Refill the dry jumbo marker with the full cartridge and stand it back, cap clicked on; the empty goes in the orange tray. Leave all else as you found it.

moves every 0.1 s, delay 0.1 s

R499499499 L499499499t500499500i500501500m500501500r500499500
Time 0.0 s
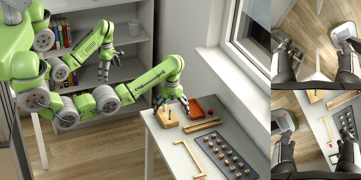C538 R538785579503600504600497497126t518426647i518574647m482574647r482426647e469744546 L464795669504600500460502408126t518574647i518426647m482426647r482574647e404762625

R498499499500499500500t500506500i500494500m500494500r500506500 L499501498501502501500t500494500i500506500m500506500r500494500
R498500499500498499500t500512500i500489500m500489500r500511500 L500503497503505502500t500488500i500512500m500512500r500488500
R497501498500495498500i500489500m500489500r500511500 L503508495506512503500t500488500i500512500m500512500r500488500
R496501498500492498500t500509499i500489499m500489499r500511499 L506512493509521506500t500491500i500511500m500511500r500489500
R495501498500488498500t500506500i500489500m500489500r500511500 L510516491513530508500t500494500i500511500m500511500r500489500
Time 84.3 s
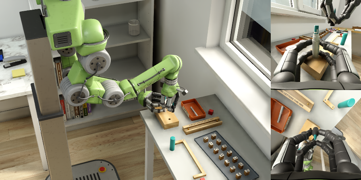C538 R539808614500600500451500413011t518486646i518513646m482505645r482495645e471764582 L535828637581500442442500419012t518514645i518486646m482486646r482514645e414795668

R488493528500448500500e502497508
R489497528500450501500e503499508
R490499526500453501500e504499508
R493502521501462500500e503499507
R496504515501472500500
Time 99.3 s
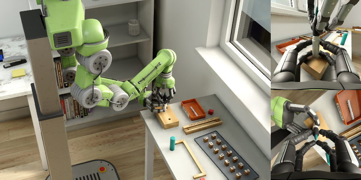C538 R534813632500600500598500479017t518484646i518517646m482508646r482493646e475776589 L535828637581500442442500419012t519514645i518486646m482486646r482514645e414795668

R499500499t500497501i500503501r500490501
Rt500500501i500500501
R500500499500496500500t500499501i500500501m500506501r500494501
R503499500500476500500
R507499500500453500500r500497500
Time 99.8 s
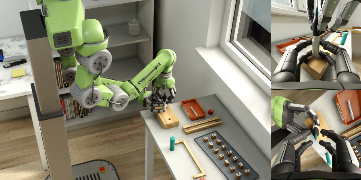C538 R534813632500600500598500481024t518480647i518520647m482517646r482482647e475776589 L535828637581500442442500419012t519514645i518486646m482486646r482514646e414795668

R508500502500441500500m500502500
R508500503500439500500
R507499505500438500500
R505499506500438500500
R503499508500438500500
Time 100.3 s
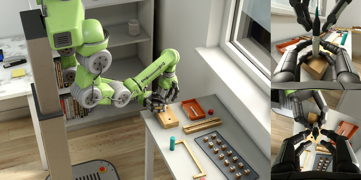C538 R539813633499600500572501570026t518479647i518521647m482521647r482479647e478771590 L535828637581500442442500419012t519514645i518486646m482486646r482514645e414795668

R502499509500438500500
R500499509501438500500
R498500508501439500500e499487502 Le500501500
R496500508500439499500 Lt499471483i501542472m501541473r501458471
R494499507500439499500
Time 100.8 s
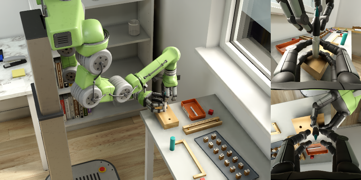C538 R540813637499600500470500595026t518479647i518521647m482521647r482479647e479765592 L535828637581500442442500419012t519514645i518486646m482486646r482514646e414795668

R492499506500439500500
R491499504500439500500
R491499503500438500500e495500498
R490500501500438500500e494505497 Le500499500
R490500498500438500500e494506496
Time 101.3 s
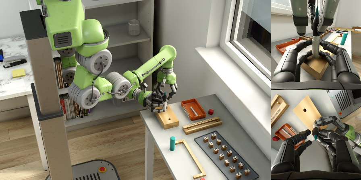C538 R536813640500600499401500516026t518479647i518521647m482521647r482479647e477761592 L535828637581500442442500419012t518514645i518486646m482486646r482514645e414796668

R491499496500438500500e493503495
R491500495500439500500e493503494
R492499494500439500500e494503494
R494499492500438500500e494504494
R496500490500438500500e495503494
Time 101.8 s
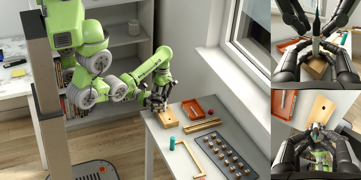C538 R532813639501600500440500420026t518479647i518521647m482521647r482479647e474763590 L535828637581500442442500419012t518514645i518486646m482485646r482514645e414796668

R499500490500438500500e497502495
R500499490500438500500e498503496 Le500497500
R502499491500438500500e499502497
R503500492500442500500e500500498
R502500495500463500500e501500499
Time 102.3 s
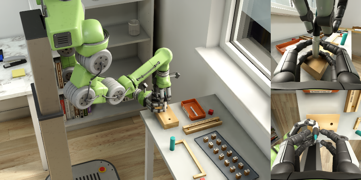C538 R531813634500600501545500411026t518479647i518521647m482521647r482479647e472765587 L535828637581500442442500419012t518514645i518486646m482485646r482514645e414795668

R500499498500485500500
hold
hold
Rt501504500i500497500m500497500r500503500
Rt501506500i500495500m500495500r500505500
Ri500495500m500495500
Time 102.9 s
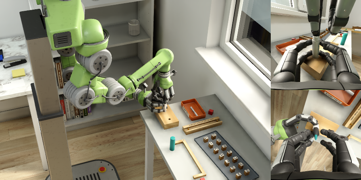C538 R532813633500600501572501430025t518479647i518520647m482521647r482480647e472765587 L535828637581500442442500419012t518514645i518486646m482485646r482514645e414795668

Rt500506500i500495500m500495500r500505500
R499500499t500506500i500494500m500494500r500505500
Rt500501500i500499500r500505500
Rm500494500r500505500
Rm500494500r500505500
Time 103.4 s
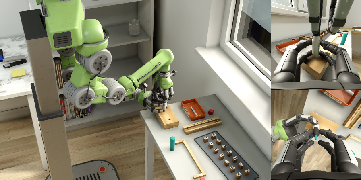C538 R532813633500600501572501430015t519486648i518516648m482513647r482487647e472765587 L535828637581500442442500419012t518514645i518486646m482485646r482514645e414795668

Rm500494500r500505500
Rm500494500r500505500
Rt500503499i500497499m500498499r500501499
Rt500512495i500484493m500487493r500513493
Rt500521490i500472486m500475484r500525485
Rt500526486i500464479m500468478r500532479
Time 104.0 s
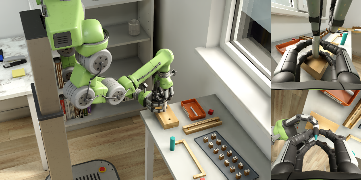C538 R532813633500600501572501430013t519486647i518515647m482505646r482493646e472765587 L535828637581500442442500419012t518514645i518486646m482485646r482514645e414795668

R499499500500504500500i500465480
R498499503500525500500
R496499506500547500500
R496499508500559500500
R497499509500561500500
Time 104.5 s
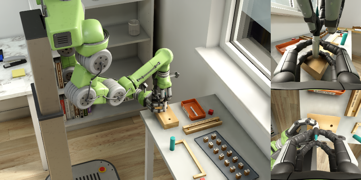C538 R531813635500600500535500406011t519487646i518514646m482504645r482495645e472766587 L535828637581500442442500419012t518514645i518486646m482485646r482514645e414795668

R499499509500562500500
R501499509500562500500
R503499508500562500500
R505499507500561500500
R507499505500562500500e508504507
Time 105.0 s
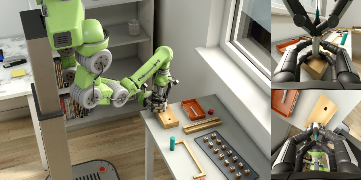C538 R532813639500600500433500426011t519487646i518514646m482504645r482495645e475772591 L535828637581500442442500419012t518514645i518486646m482485646r482514645e414795668

R508499503500562500500e508499506
R508499501500562500500e507498505
R508499500500562500500e507499504
R508499498500562500500e506499503
R507499496500562500500e505499501
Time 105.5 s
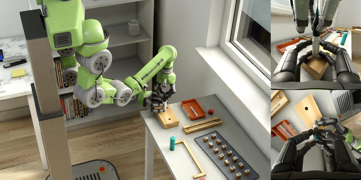C538 R537813640500600500404500527011t519487646i518514646m482504645r482495645e479773594 L535828637581500442442500419012t518514645i518486645m482485646r482514645e414796668

R506499494500562500500e503500500
R505499492500561500500e502500499
R503499491500561500500e500499498
R501499491500562500500e500499497
R499499491500562500500e498500496
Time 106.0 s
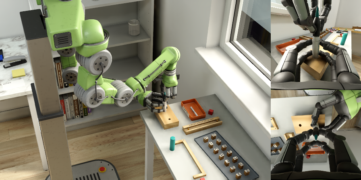C538 R540813637500600500480500598011t519487646i518514646m482504645r482495645e480773593 L535828637581500442442500419012t518514645i518486645m482485646r482514645e414796668

R498499491500562500500e496501495
R496499491500562500500e495500495
R494499492500562500500e495501494
R492499494500562500500e495502495
R491499496501562500500e493504496
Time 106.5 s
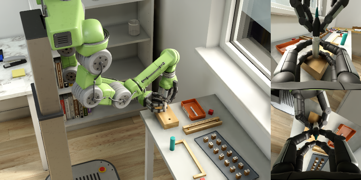C538 R538813633500600500578500562011t519487646i518514646m482504645r482495645e478773591 L535828637581500442442500419012t518514645i518486646m482485646r482514645e414795668

R490499497501561500500e495508497 Le500500500
R490499499500557500500t500519491i500473487m500476486r500523486
R494499500500538500500t500506497i500490496m500491496r500509496
Rt500499500i500501500m500501500r500499500
Rt500499500m500501500r500499500
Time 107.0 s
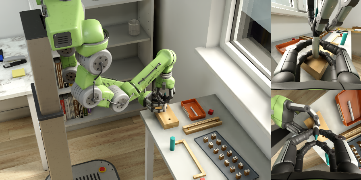C538 R534813632500600500598500479013t519486646i518515646m482505646r482494645e476777589 L535828637581500442442500419012t518514645i518486646m482486646r482514645e414795668

Rt500499500i500502500m500501500r500499500
Rt500498500i500502500m500502500r500498500
Rt500496500i500505500m500506500r500494500
Rt500495499m500510500r500491500
Rt500497500i500502500m500510501
Rt500501500i500498500r500494501
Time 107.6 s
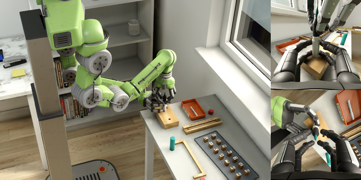C538 R534813632500600500598500479024t519480646i518521647m482513646r482486646e476777589 L535828637581500442442500419012t518514645i518486646m482485646r482514645e414795668

R500500500500497500500t500499500i500501500m500506500r500494501
R502500500500479500500i500501500m500504500
R505499499500459500500
R507499500500448500500
R507499502500446500500
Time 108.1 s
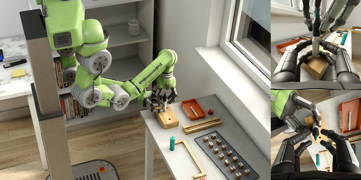C538 R536813632500600500599500517026t519479646i518521647m482520646r482480647e476776589 L535828637581500442442500419012t518514645i518486646m482485646r482514645e414795668

R506500504500446500500
R505500505500446500500e504487503 Le499500500
R504499507500446500500
R503499507500446500500
R502499508500446499500
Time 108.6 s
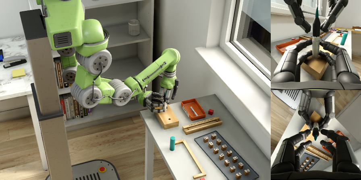C538 R539813634499600500542501591026t519479646i518521647m482520646r482479647e479770591 L535828637581500442442500419012t518514645i518486646m482485646r482514645e414795668

R500499508500446499500
R498499507500446500500
R497500507500446500500
R495500507501446500500e498489501 Le499500500
R495499506500449500500
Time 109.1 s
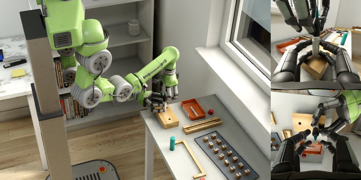C538 R539814639500600499449500586026t519479646i518521647m482520646r482479647e479765593 L535828637581500442442500419012t518514645i518486646m482485646r482514645e414795668

R496499503500467500500
R498499501500487500500
hold
hold
hold
hold
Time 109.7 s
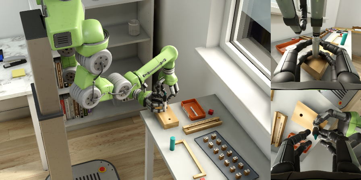C538 R538813640500600499420500560026t519479646i518521647m482520646r482479647e479762593 L535828637581500442442500419012t518514645i518486646m482485646r482514645e414795668

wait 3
Rt500501500i500499500r500501500
Rt500507498i500488496m500489496r500512496
Rt500501500i500497500m500498500r500502500
Rt500505499i500492498m500493498r500508498
Rt500514495i500480491m500481492r500519492
Rt500520492i500473487m500473487r500527487
Rt500519491i500473486m500476488r500523487
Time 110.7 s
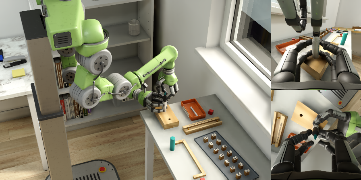C538 R538813640500600499420500560014t519484645i518514645m482511644r482489644e479762593 L535828637581500442442500419012t518514645i518486646m482485646r482514645e414795668

Rt500526485i500463476m500472482r500527481
R500499498500511500500m500473482
R503499496500531500500t500527485i500462476m500471481r500529481
R504499494500547500500 Lt501471483i499542472m499542473r499459472
R503499492500552500500 Li499542472m499542473r499459472
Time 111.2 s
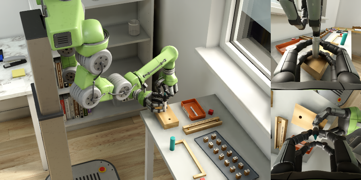C538 R539813639500600499433500574011t519486645i518513645m482505641r482495641e479763593 L535828637581500442442500419012t518514645i518486646m482485646r482514645e414795668

R502499492500553500500 Li499542472m499542473r499459472
R500500492500553500500 Li499541472m499541473r499459472
R498500492500553500500e498507496 Li499542472m499541473r499458472
R497499491500552500500
R496499492500552500500
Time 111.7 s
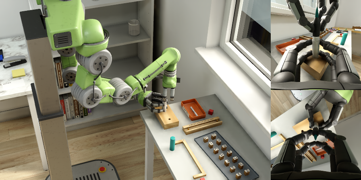C538 R540814635500600500520500598011t519486645i518513645m482505641r482495642e479768591 L535828637581500442442500419012t519514645i518486645m482486646r482514646e414795668

R494500493500553500500
R494499495500549500500
R494499496500543500500
R494499497500535500500
R495499498500527500500
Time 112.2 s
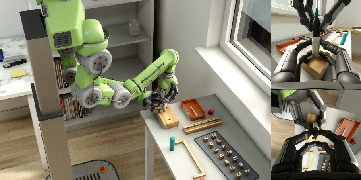C538 R538814632500600500588500547011t518486645i518513645m482505642r482495642e477773590 L535828637581500442442500419012t519514645i518486646m482486646r482514646e414795668

R497499499500517500500 L499500500500499500500
R498500499500508500500
hold
hold
hold
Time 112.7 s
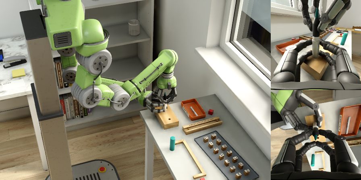C538 R536814632500600500598500521011t518486645i518513645m482505642r482495642e477775589 L535828637581500442442500419012t519514645i518486646m482485646r482514646e414795668

Rt500514494i500478490m500485492r500516492
Rt500499500i500499500m500499500r500501500
Ri500501500m500501500r500499500
Rt500499500i500501500m500501500r500499500
hold
Rr500500499
R499496500t500495500i500504500m500506500r500494500
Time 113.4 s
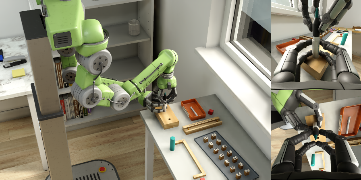C538 R536814632500600500598500521016t518484645i518516646m482507643r482493643e477775589 L535828637582500442442500418012t519514645i518486646m482486646r482514646e414795668

R499491500t501486500i500513500m500517502r500483502e500490500 Le500501500
R500483499500499500500t501484501i500516500m500520503r500481503e501482500 Le500501499
R500474498500498500500t500491501i500511501m500517503r500484503e501475500 Le500501499
R501470493500494500500m500510502r500490502e500472498 Le500501500
R503472485500487500500
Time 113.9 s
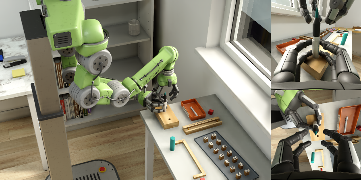C538 R536807631500600500597500522044t519470646i518529646m482525645r482476645e477769589 L535828637582500442442500418012t519514645i518486646m482486646r482514646e414796668

R506480475500478500500
R508489466500469500500
R509496461500463500500e496497488
R509500460500460499500e497505489 Le501498500
R508503461500460498500e495508489
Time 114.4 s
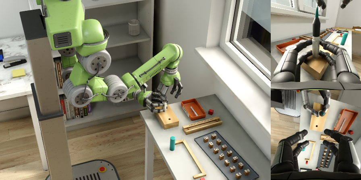C538 R540798618500600501579500561044t518470646i518530647m482529646r482471646e475760584 L535828637582500442442500418012t519514645i518486646m482486646r482514646e413796668

R507505463500460497500e492507489
R505507464500460495500e490510489 Le500500500
R505507466500460494500
R504508467499460493500
R503509467499460492500e484509492
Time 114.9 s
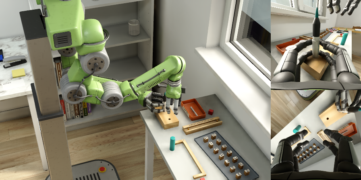C538 R544801599505600504519495598044t518470646i518530647m482529646r482471646e470765579 L535828637582500442442500418012t519514645i518486646m482486646r482514646e414795668

R501509468499463491500e484512493 Le500500500
R500512470499467491500e484514494
R500516473500475490500e482519496 Le501498500
R500522477501484489500
R500523482503492489500
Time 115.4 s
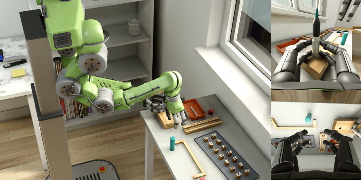C538 R545808583517598510459498591044t518470646i518530647m482529646r482471646e462771575 L535828637582500442442500418012t519514645i518486646m482486646r482514646e414796668

R498523488503497491500
R498517493503500493500
R499511496
R499506498
R500502500500500499500
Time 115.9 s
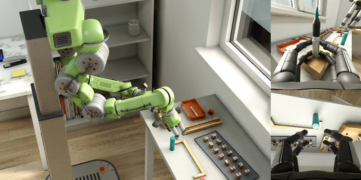C538 R545817577529594516452500588044t518470646i518530647m482529646r482471646e453778575 L535828637582500442442500418012t519514645i518486646m482486646r482514646e414795668

hold
R499499500
hold
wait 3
R499503500
R499506500
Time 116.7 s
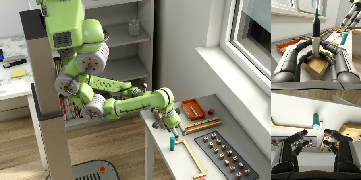C538 R546818577530594516452500588044t518470646i518530647m482529646r482471646e453779576 L535828637582500442442500418012t519514645i518486646m482486646r482514646e414795668

R499511501
R500515501
R499517501
R499515500500499500500t500502500i500497500m500498500r500502500
R499510500t500504500i500495500m500496500r500504500
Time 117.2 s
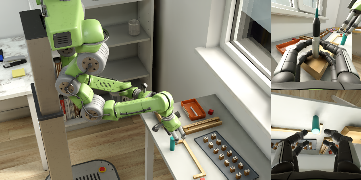C538 R545824578530594516452500588044t518470646i518530647m482529646r482471646e452780576 L535828637582500442442500418012t519514645i518486646m482486646r482514646e414795668

R500505500t500504500
R500502500t500504500i500495500m500496500r500504500
R499501500t500504500i500495500m500496500r500504500
Rt500502500i500496499
Rt500508498i500488496m500488497r500512497
